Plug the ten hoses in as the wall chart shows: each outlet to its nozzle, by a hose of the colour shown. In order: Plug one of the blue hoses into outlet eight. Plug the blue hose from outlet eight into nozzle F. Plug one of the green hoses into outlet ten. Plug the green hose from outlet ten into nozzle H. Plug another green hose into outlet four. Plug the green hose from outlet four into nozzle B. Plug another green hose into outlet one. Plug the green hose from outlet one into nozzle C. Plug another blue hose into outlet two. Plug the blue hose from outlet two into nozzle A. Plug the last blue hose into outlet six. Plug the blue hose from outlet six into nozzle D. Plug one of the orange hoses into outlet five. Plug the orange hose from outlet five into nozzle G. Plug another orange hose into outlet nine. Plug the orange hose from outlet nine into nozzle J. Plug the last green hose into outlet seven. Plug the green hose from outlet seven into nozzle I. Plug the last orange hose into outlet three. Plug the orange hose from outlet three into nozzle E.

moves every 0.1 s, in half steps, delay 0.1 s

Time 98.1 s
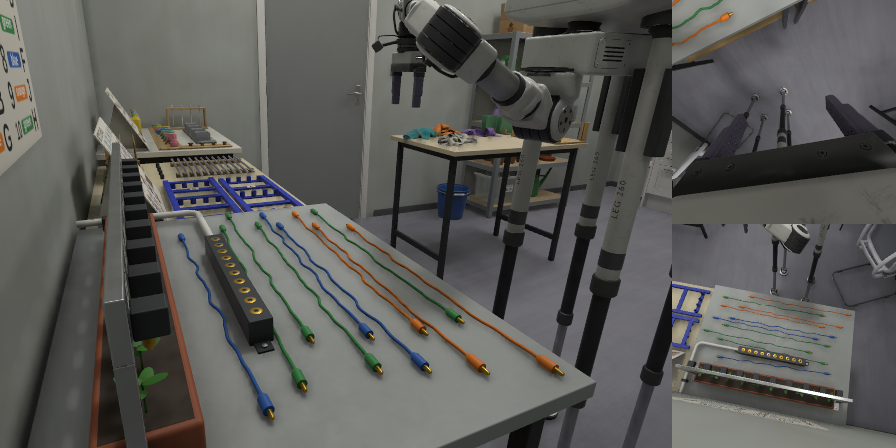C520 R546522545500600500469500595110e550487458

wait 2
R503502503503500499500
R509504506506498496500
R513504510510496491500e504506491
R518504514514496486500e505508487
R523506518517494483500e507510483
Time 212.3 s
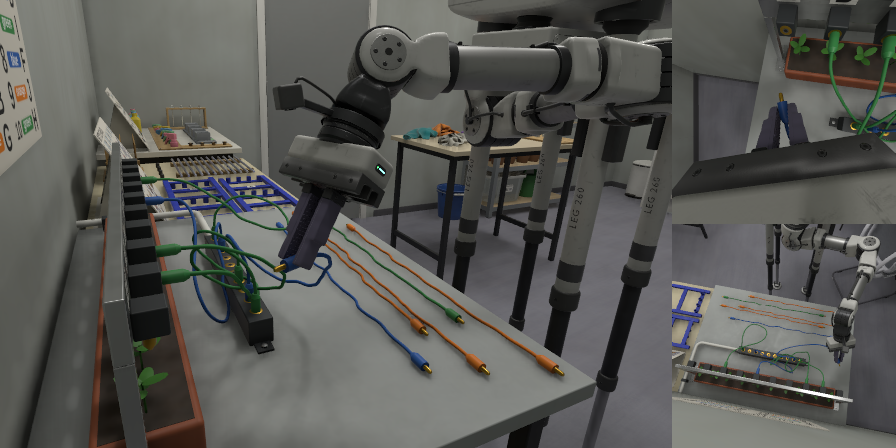C520 R490550348460583462432501573013e600504395

R432522448499536502500
R442522465499518502500
R460518478
R478512489500502500500
R493506496
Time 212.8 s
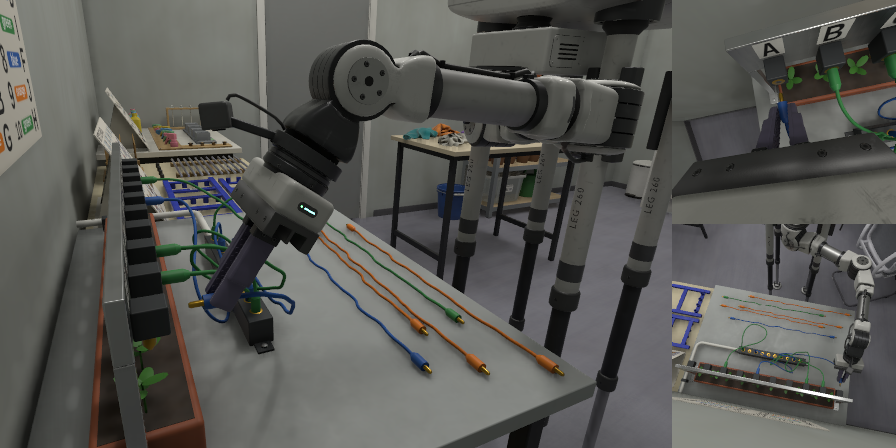C520 R476553336450583475456500590013e584514391

hold
hold
hold
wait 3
R496500498
R491500496
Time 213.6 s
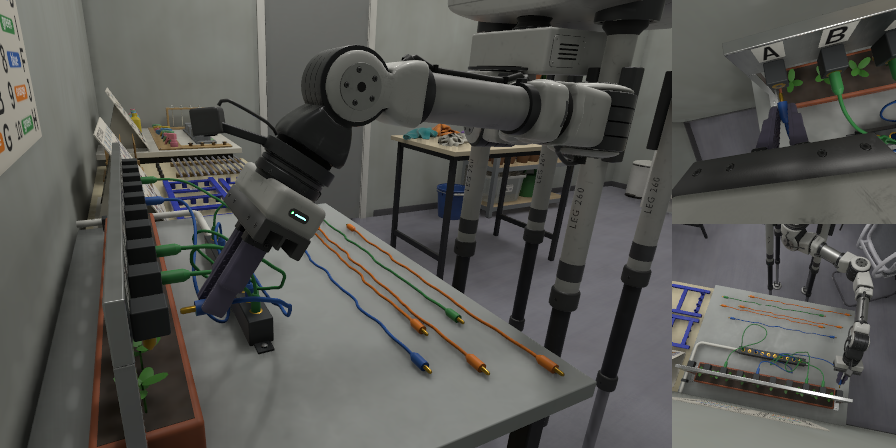C520 R474555335450583475456500590013e583515391

R484500492
R478500489
R476500490
R477502488
R478502491
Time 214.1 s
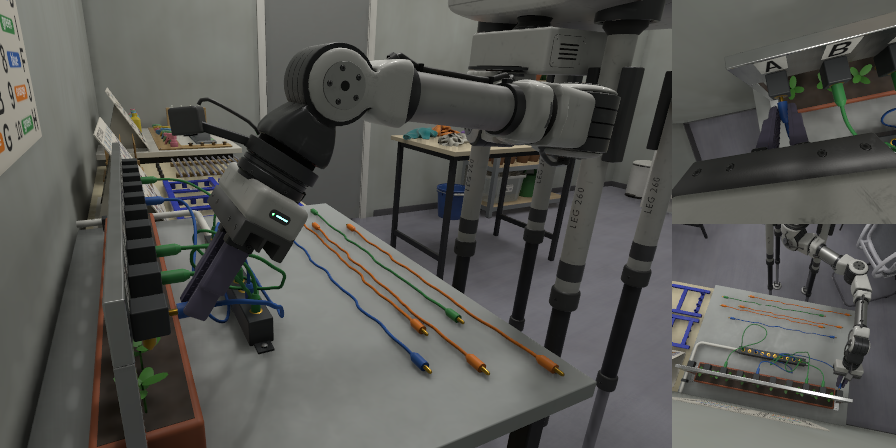C520 R470554333450583476456500590013e578515392

R481502493
R483502494
R484502496499500502500
R481502497
hold
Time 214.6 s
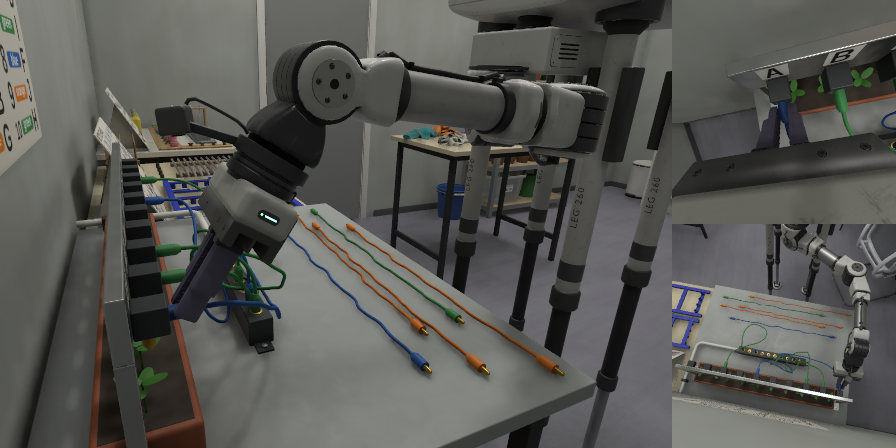C520 R469554332451584476456500590013e574515392

R481504497
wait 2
R500502500499500502500
R500502500498500504510
R500500500498500504508
hold
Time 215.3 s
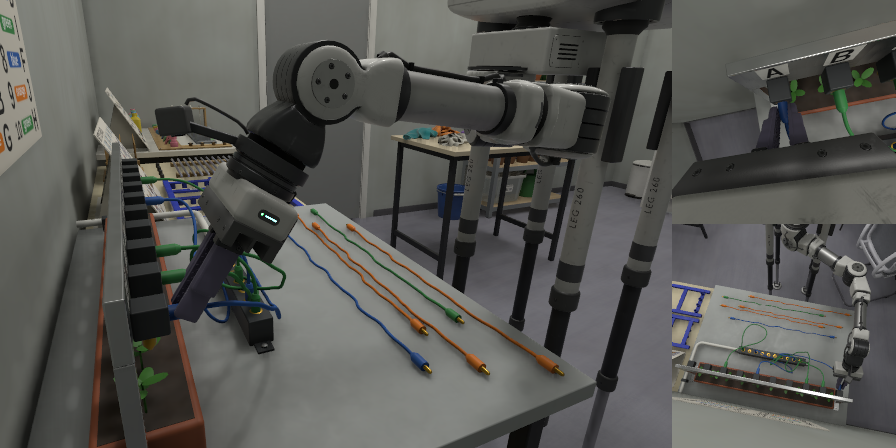C520 R469554332451584476456500590013e575515392

hold
hold
hold
hold
hold
R504498502
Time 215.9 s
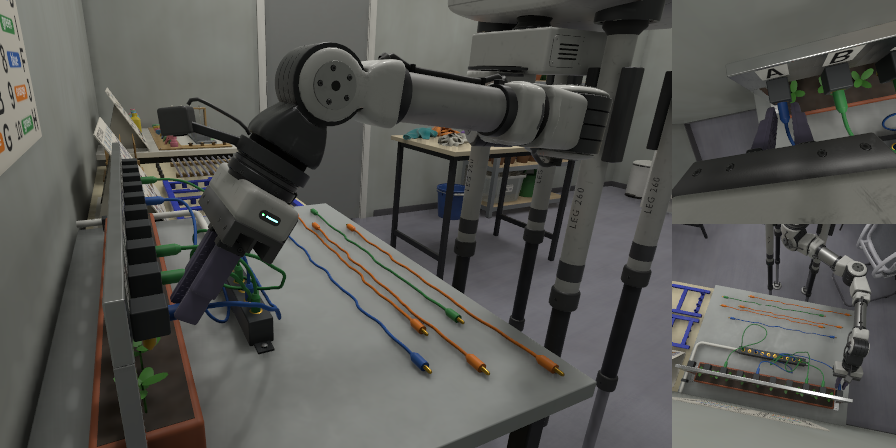C520 R469554332450583475456500590021e575515392

R518484509
R537464520500502500505
R549450549500508500500
R548450579500516500500e579474503
R526470613500526500500e569480505
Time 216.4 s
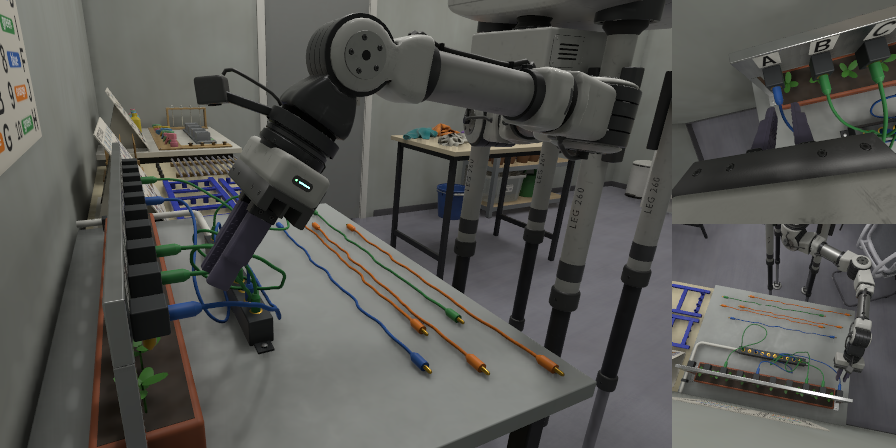C520 R476547339449583477459500591021e584513392

R504492636501534498500e551496505
R492508648503538499500e532506503
R490508651503540499500e521508502
R490504651503540499500e515508501
R490506651501540498500e503510499
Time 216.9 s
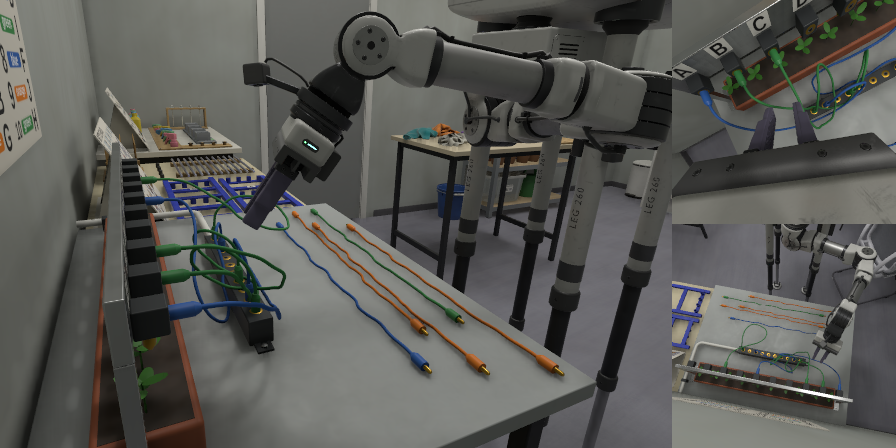C520 R477545374445583492487501599026e596511393

R491506649500540500500e496510498
R492506652502542501500e490510497
R492506652503542499500e478510496
R493506650501540498500e464506496
R493506650500540500500e457502497
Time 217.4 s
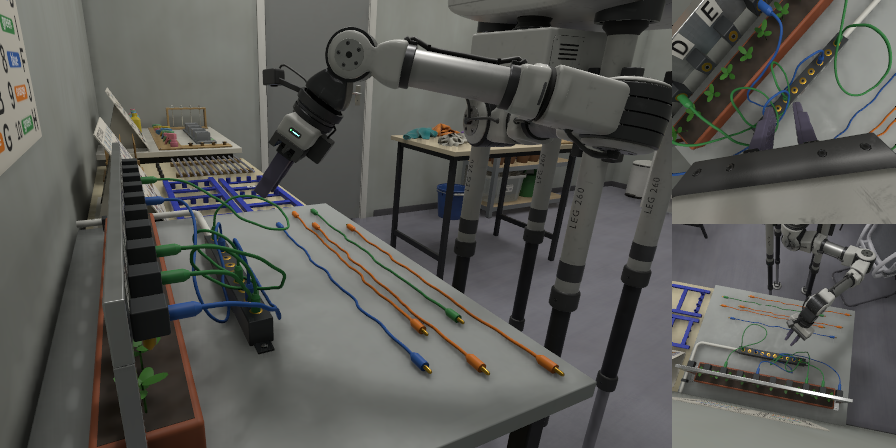C520 R475546407445583510518500598026e595513392

R494504649502540501500e450502498
R494504649502540501500e443500498
R494506649503540499500e428504500
R495506649501540498500e420500503
R494506647500538500500e414502507
